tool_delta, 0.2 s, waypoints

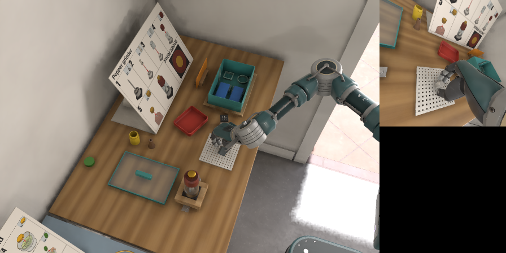R 115 1171 714, -1 100 -1, -62 0 79, 22, tips 15 29 125, 23 66 125, 6 65 125, -10 40 66, -21 39 60. Base. Camera 1205, 0 82 57, 100 0 0

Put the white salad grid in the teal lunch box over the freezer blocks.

R501500500500500500496t500504500i500498500m500497500r500500500l500500500 B500500500
